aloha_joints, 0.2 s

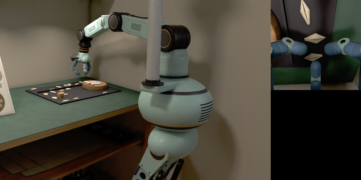R joints 9 74 36 2 62 18, 697 -115 55, 5 0 -100, 88 -47 4, 30, tips 0 -23 133, 20 12 133, -20 11 132. Torso joints 314. Base. Camera -804 1252 518, 60 -76 -25, -77 -63 9
[0.165, 1.297, 0.628, 0.028, 1.087, 0.315, 0.21, 0.000, -0.023, 0.133, 0.020, 0.012, 0.133, -0.020, 0.011, 0.132, 0.314, 0.000, 0.000, 0.000]

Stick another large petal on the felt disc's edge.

[0.159, 1.363, 0.578, 0.029, 1.063, 0.311, 0.21, 0.000, -0.024, 0.133, 0.020, 0.012, 0.133, -0.020, 0.011, 0.132, 0.314, 0.000, 0.000, 0.000]
